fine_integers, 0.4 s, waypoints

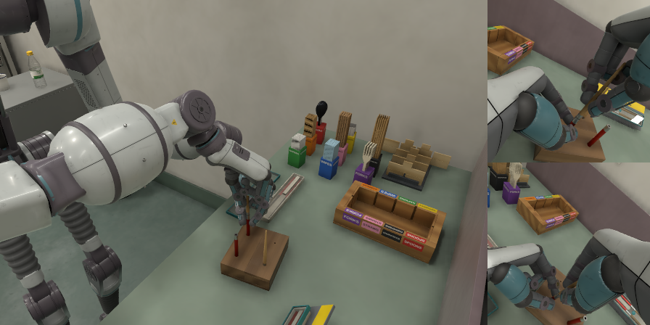R 559 300 153, -2 1 -100, 85 53 -1, 0, tips 21 46 153, 24 69 155, 9 55 79. L 552 309 86, 44 -75 -50, -86 -50 0, 0, tips 22 -47 153, 25 -71 154, 9 -56 79. Camera 976 -158 706, -56 59 -58, 73 68 0
55863,29991,15299,-15133,-27293,11,0,2101,4648,15303,2448,6874,15521,877,5517,7899,55230,30925,8613,20481,-11743,11773,0,2181,-4729,15317,2461,-7100,15439,870,-5605,7871

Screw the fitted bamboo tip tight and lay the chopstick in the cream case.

55739,30008,15344,-23719,-20653,-40,0,2204,5041,15205,2549,6465,15419,877,5617,7898,55226,31017,8610,20480,-11735,11784,0,2377,-5783,14995,2625,-5996,15063,869,-5613,7871
